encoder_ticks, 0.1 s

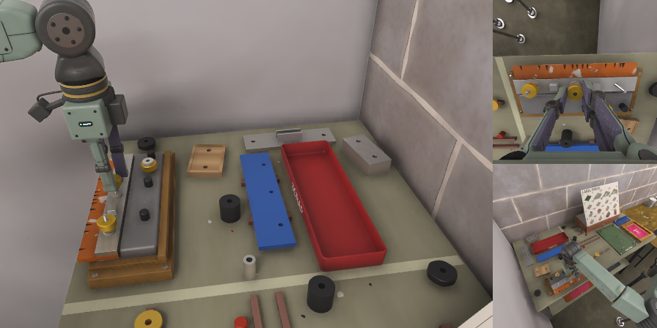R joints -51 113 87 95 67 90 -168, 741 7 93, 0 0 -100, 83 56 0, 26. Torso joints 618. Base. Camera 391 -442 484, 71 39 -59, 47 -88 -3
1465,3339,3043,3127,2805,3076,136,26,618,0,0,2048

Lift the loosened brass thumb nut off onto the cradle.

1467,3336,3026,3119,2806,3095,238,16,618,0,0,2048
